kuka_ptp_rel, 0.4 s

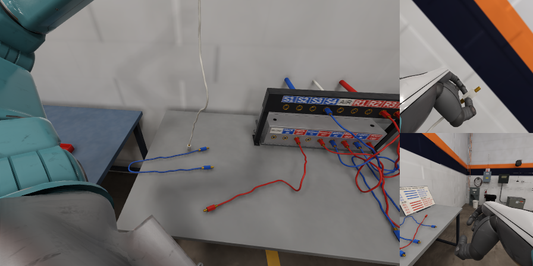R joints -36 42 38 134 20 -48 86, 395 -476 1065, 68 22 -70, 52 -81 25, 17, tips 17 24 106, 17 69 108, 6 43 74. L joints -16 101 56 117 43 -56 152, 512 411 1515, 91 -40 5, -40 -92 0, 4, tips 18 -33 106, 18 -60 108, 6 -45 62. Torso joints 386. Base. Head 42 42. Camera 105 56 1449, 55 50 -67, 67 -74 0

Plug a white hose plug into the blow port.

L: PTP_REL {A1 -0.66, A2 -3.19, A3 -1.40, A4 10.63, A5 -6.06, A6 -5.77, A7 6.60}
L: GRIP(0.0)
L: SET_thumb({thumb_x -1.0, thumb_y 6.1, thumb_z 4.4})
L: SET_index({index_x -1.1, index_y -3.8, index_z 3.9})
L: SET_middle({middle_x 0.0, middle_y -1.0, middle_z -1.1})
